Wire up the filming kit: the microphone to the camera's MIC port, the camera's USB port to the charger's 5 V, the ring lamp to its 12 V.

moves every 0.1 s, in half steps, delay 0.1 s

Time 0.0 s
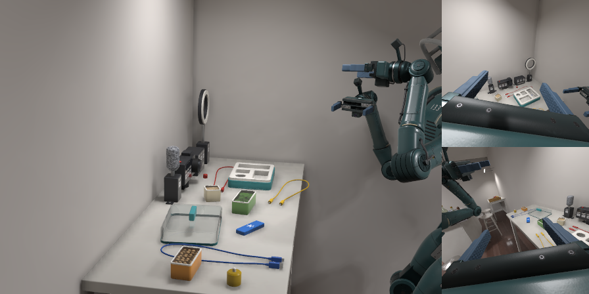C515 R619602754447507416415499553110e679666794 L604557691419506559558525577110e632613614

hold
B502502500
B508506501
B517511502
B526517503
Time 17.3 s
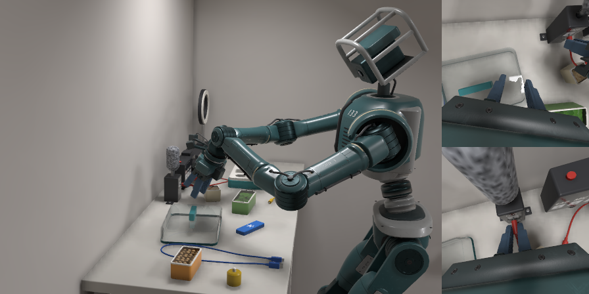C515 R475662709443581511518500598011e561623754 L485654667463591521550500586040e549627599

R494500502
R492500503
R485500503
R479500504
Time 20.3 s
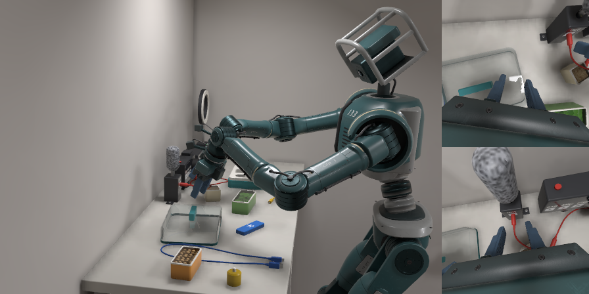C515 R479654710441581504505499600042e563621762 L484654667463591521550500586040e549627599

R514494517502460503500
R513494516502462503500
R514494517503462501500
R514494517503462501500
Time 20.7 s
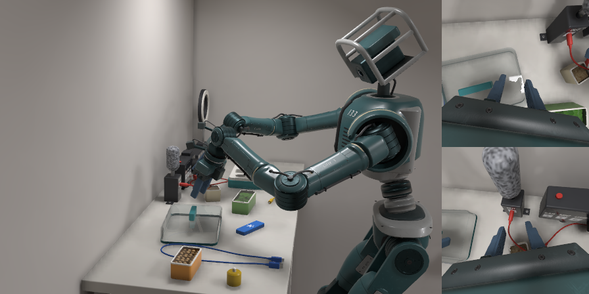C515 R482653714441580488477497597042e566622773 L484654667463591521550500586040e549627599

R515494519504460502500
R515494519504460502500
R515494519501462502500
R516496516501462502500
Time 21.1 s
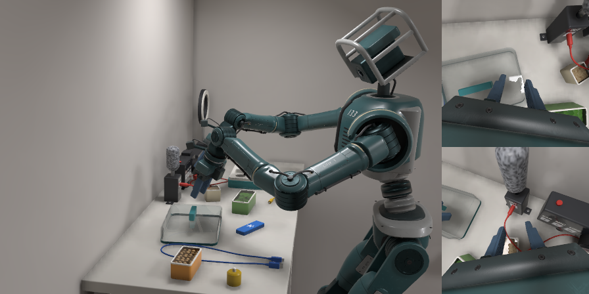C515 R485652717445580476454494588042e570622781 L484654667463591521550500586040e549627599

R517496518504462502500
R518494519504462502500
R517492518504460502500
R517494518504460502500
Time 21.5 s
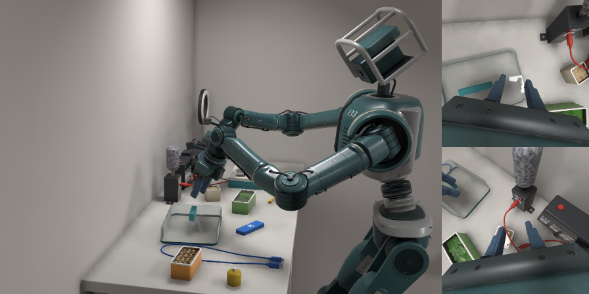C515 R489650721453580462429492570042e574621786 L484655667463591521550500586040e549627599

R518494519504462502500
R519496521503462501500
R518496519503460501500
R516494521502460503500
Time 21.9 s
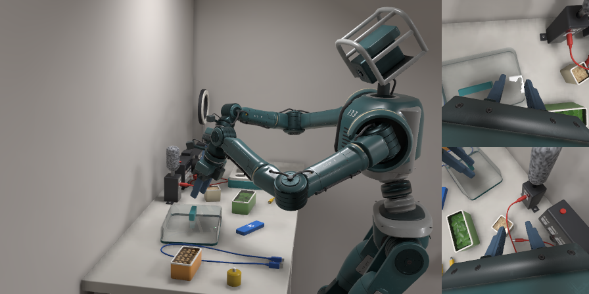C515 R493649725465580452412490547042e575621789 L484654667463591521550500586040e549627599

R518494519502462503500
R519494521504462502500
R519494521504462502500
R519496521504462502500
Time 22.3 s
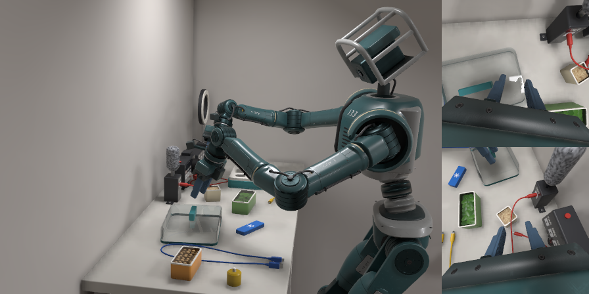C515 R496648729476580446404488524042e575620790 L484654667463591521550500586040e549627599

R516500521503462501500
R513504520503464501500
R507514517503472501500
R497530514501480502500
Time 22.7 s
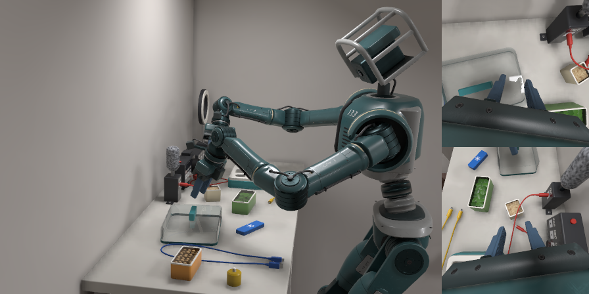C515 R499648734491581443401487497042e574618788 L484654667463591521550500586040e549627599

R486548512501486502500
R477564508
R473562506
R476550504
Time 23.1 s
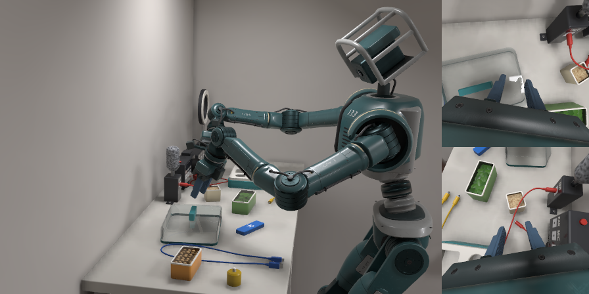C515 R497657737498582443402486483042e571620784 L484654667463591521550500586040e549627599

R485532503
hold
hold
hold
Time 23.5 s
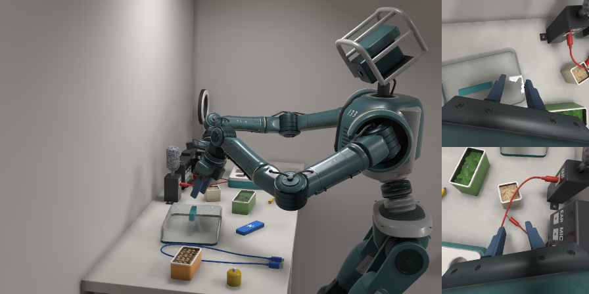C515 R494664737498582443403486483042e569621780 L484655667463591521550500586040e549627599

hold
R497510499
R494520499
R493530497
R493534493
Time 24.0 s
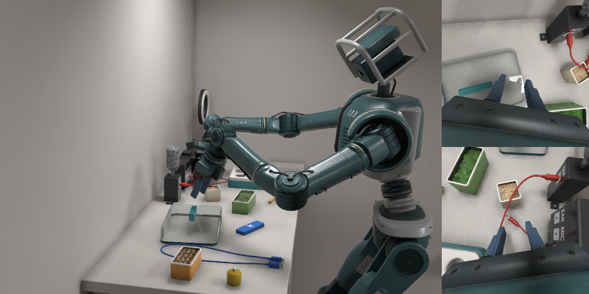C515 R494665737498582443402486483042e569622779 L484654667463591521550500586040e549627599

R499532484
R502526477
R506522477
R506520479500500500474
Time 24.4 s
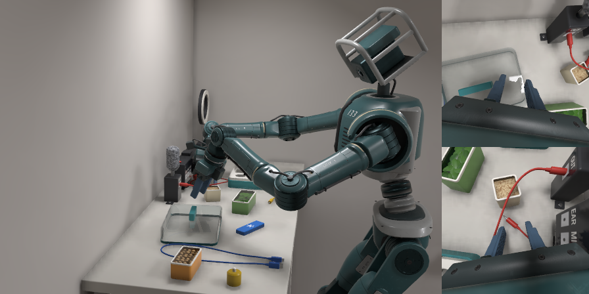C515 R493672735498582443402486483042e569624776 L484655667463591521550500586040e549627599

R503514486
R501508490
hold
hold
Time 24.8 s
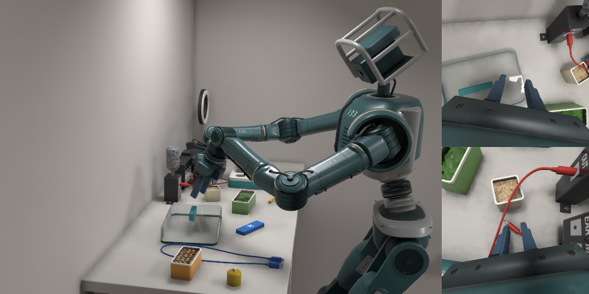C515 R494675731498582443403486483020e569626776 L484654667463591521550500586040e549627599

hold
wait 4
R500502500502500499517
R500500500
R502500499501500497500
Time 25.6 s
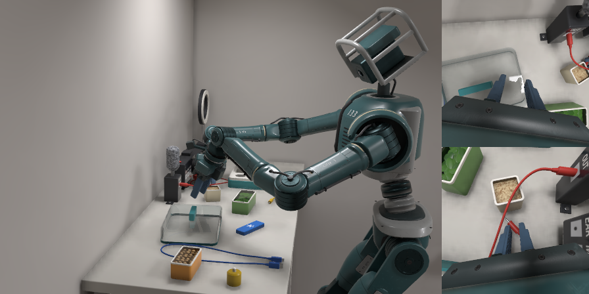C515 R494676731498582443402486483021e569626776 L484654667463591521550500586040e549627599

R501498497502500496500
R502500496504498495500
R501502494506498494500
R501504494506500494500
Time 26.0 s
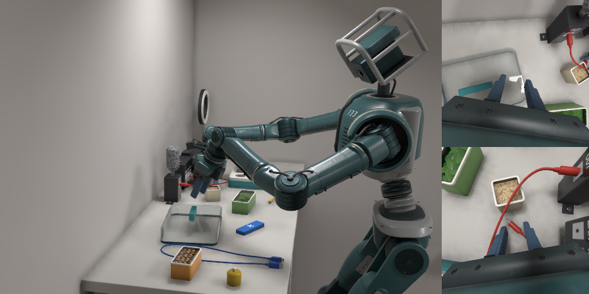C515 R494676730501583445402489482034e568625774 L484655667463591521550500586040e549627599

R501504494504500495500
R502504499502500496500
R500504500
hold
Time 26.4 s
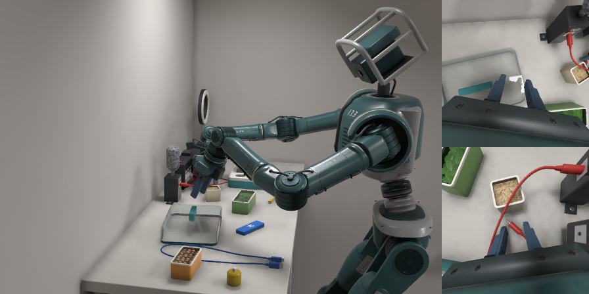C515 R494676730504585447402493482033e566624771 L484654667463591521550500586040e549627599

hold
R500504500500500500467
hold
hold
hold
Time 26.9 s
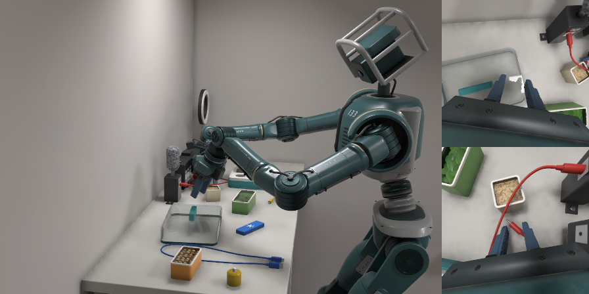C515 R495676730504585447402494481025e566624771 L485654667463591521550500586040e549627599

R499504498
hold
hold
hold
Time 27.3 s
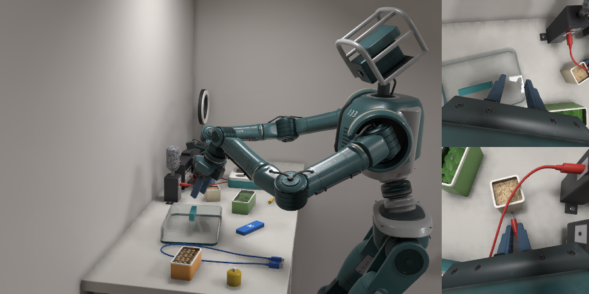C515 R494676730504585447402493482011e566624771 L485654667463591521550500586040e549627599

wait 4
R501492504500504500500 L501500504
R502480513500508500500 L502500511
R503462522500512500500 L502500518
R503448527499516498500 L504500521
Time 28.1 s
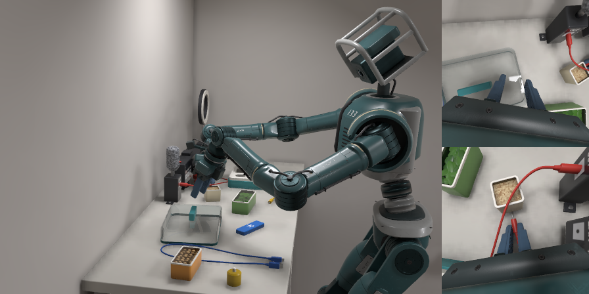C515 R495674731503585447401493484011e567624773 L485655668463591521550500586040e549627600

R506438520499524498500 L506500523
R511434512498530497500 L506500523
R516430502498534494500 L504500524
R517428496498536494500 L504500524
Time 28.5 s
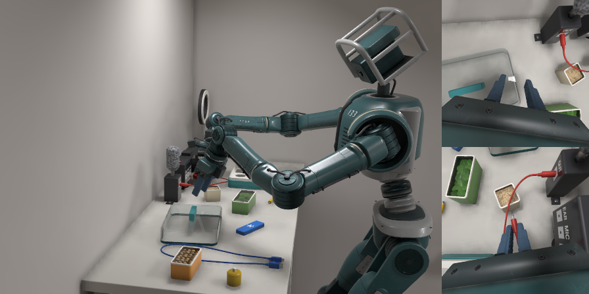C515 R496662735495585447400494501011e571621783 L485654672463591521550500586040e548628603

R517430493498538494500 L503500522
R518434495498538494500 L504500521
R521440496498538494500 L506500523
R523448494499538496500 L504500524
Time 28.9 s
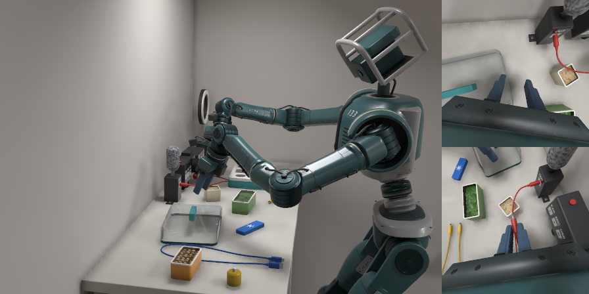C515 R499648734484585449404498527011e576617791 L486654677463591521550500586040e546628606

R524456496501540497500 L504500524
R527462497499540498500 L504500524
R528468496499540498500 L504500521
R528468496499540498500 L506498523
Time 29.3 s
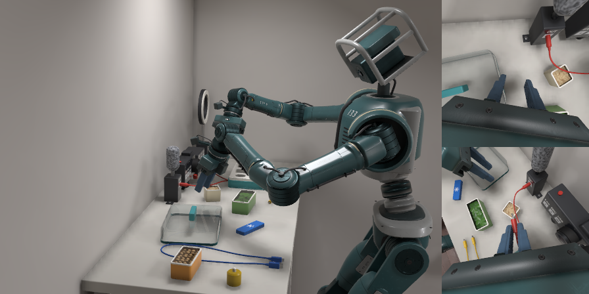C515 R503639733473585455414500550011e580614797 L487655681463591521550500586040e545628609

R527470497499538498500 L506500523
R528472498500538500500 L504500524
R526478499500540500500 L504500524
R521482498500540500500 L504500521
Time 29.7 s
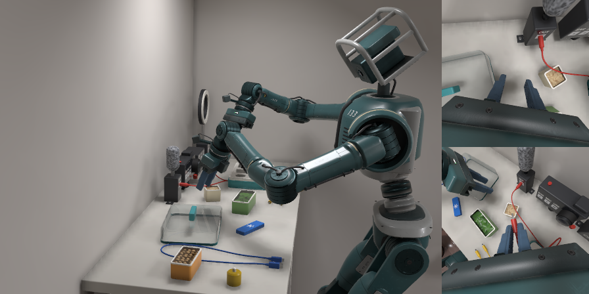C515 R510632732460585465434500575011e583611801 L488654687463591521550500586040e544628613

R513492501499540498500 L504500521
R504502502501540497500 L503500522
R495514503499538498500 L504500524
R491524504500538500500 L504500524
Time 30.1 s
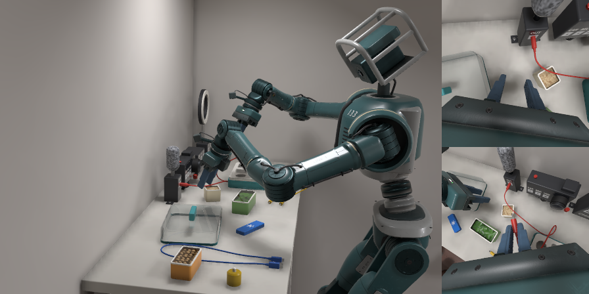C515 R513630733452585478458500591011e583609801 L489654691463591521550500586040e543628617

R483536507500540500500 L506500523
R476542507500540500500 L504500521
R469548508500540500500 L502500518
R468552509500538500500 L502500513
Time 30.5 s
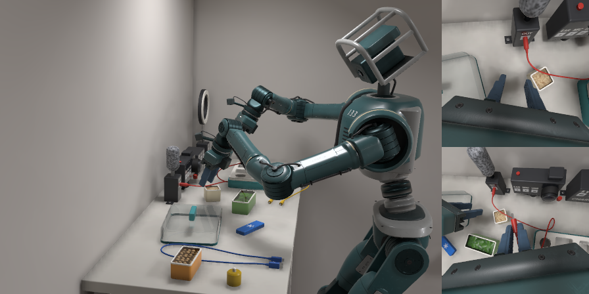C515 R509636734448585492485500599011e580611797 L490654696463590521550500586040e542628621

R466554510500536500500
R463552510500530500500
R459552508500522500500 L500500500
R455552508500516500500
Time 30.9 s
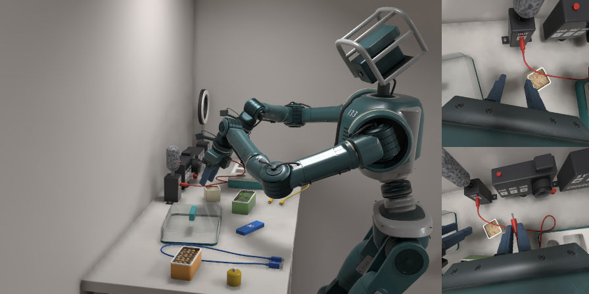C515 R503646736448585504508500600011e576615792 L490654698463590521550500586040e542627622

R452554510
R452552510
R458542509
R469530504
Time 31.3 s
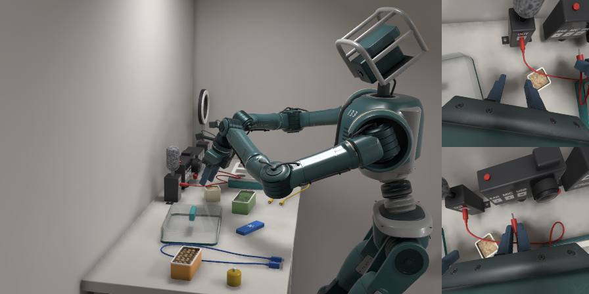C515 R493658738449585509518500598011e573619787 L490654698463590521550500586040e542627622

R482516502
hold
hold
hold
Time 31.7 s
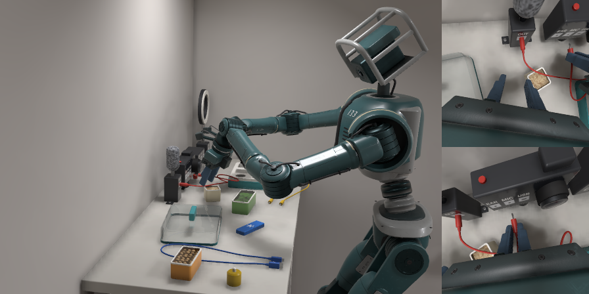C515 R488663738448585509517500598011e572621784 L490654698463590521550500586040e542627622

R500498500500502500500
R498498501
R484498501
R469498504
R475498502
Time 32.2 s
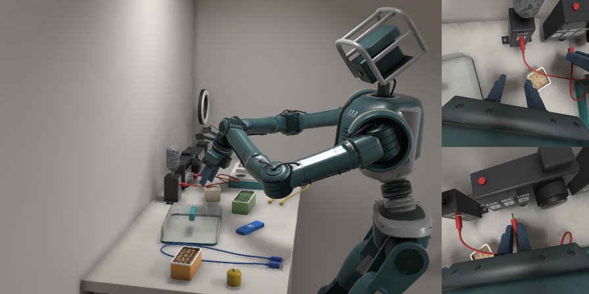C515 R487662739449585510518500598011e571620784 L490654698463590521550500586040e542627622

hold
R500500500
hold
hold
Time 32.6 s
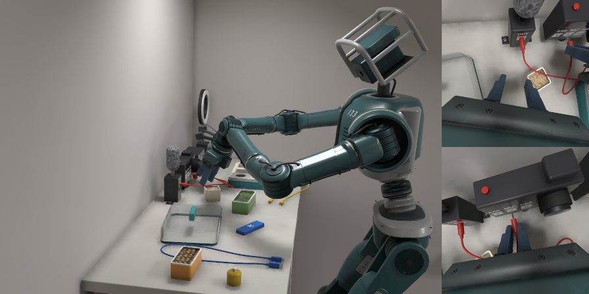C515 R484662739448585510518500598011e570620782 L490654698463590521550500586040e542627622

R497502499
R494502502
R491502501
R488502503
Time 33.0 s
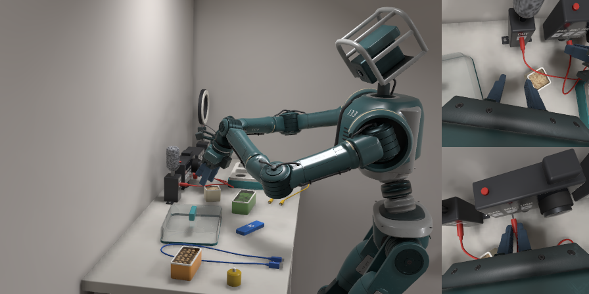C515 R483662739449585510518500598011e570620781 L490654698463590521550500586040e542627622

R487500502
R487500502
R489500502
hold
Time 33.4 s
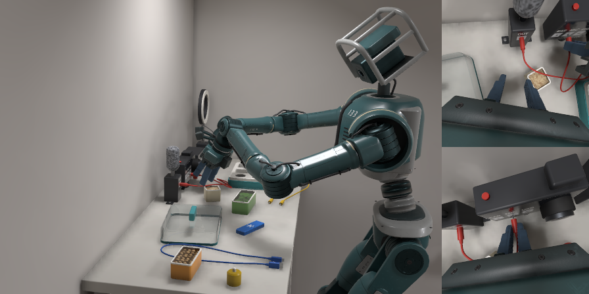C515 R481663739449585510518500598011e569620780 L490654698463590521550500586040e542627622

hold
hold
R496500501
R491502501
R485502503
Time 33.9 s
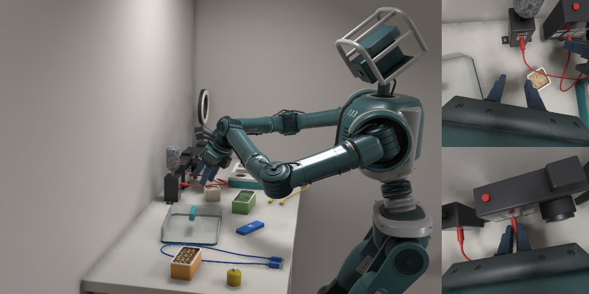C515 R481663739449585510518500598011e569620780 L490654698463590521550500586040e542627622

R479500504
R474500505
R474500505
R481500503
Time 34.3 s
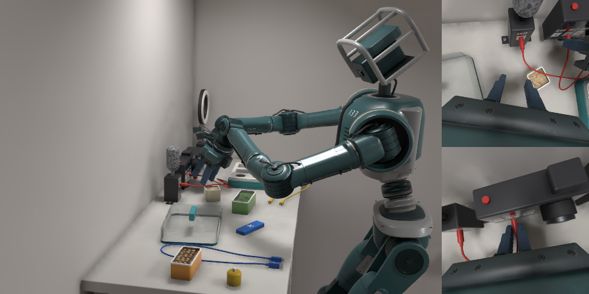C515 R480663740451586510518500598011e568619778 L491654698463590521550500586040e542627622

R492500503
R496500501
R500500500
R502500499
